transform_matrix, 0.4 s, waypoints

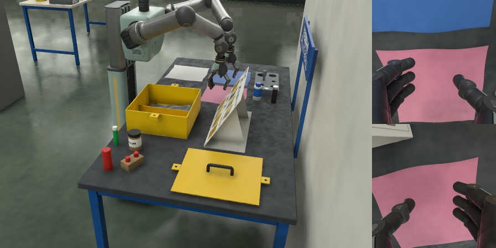R 532 -91 89, -1 -1 -100, -99 11 1, 58, tips 0 -39 145, 23 37 147, 0 37 147, -23 37 147. L 558 97 93, 0 0 -100, 99 -12 0, 58, tips 0 39 145, 23 -37 147, 0 -37 147, -23 -37 147. Base. Camera 834 -1980 912, -22 84 -49, 97 26 1
right matrix: -0.112 -0.994 -0.012 0.532 -0.994 0.113 -0.013 -0.091 0.014 0.011 -1.000 0.089; gripper: 0.058; thumb: 0.000 -0.039 0.145; index: 0.023 0.037 0.147; middle: 0.000 0.037 0.147; ring: -0.023 0.037 0.147
left matrix: 0.121 0.993 0.004 0.558 0.993 -0.121 0.001 0.097 0.002 0.003 -1.000 0.093; gripper: 0.058; thumb: 0.000 0.039 0.145; index: 0.023 -0.037 0.147; middle: 0.000 -0.037 0.147; ring: -0.023 -0.037 0.147
base: 0.000 0.000 0.000

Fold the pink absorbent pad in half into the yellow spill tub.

right matrix: 0.010 -1.000 -0.005 0.559 -1.000 -0.010 -0.009 -0.104 0.009 0.005 -1.000 0.049; gripper: 0.057; thumb: 0.000 -0.038 0.145
left matrix: -0.003 1.000 0.010 0.562 1.000 0.003 0.000 0.090 0.000 0.010 -1.000 0.051; gripper: 0.057; thumb: 0.000 0.038 0.145
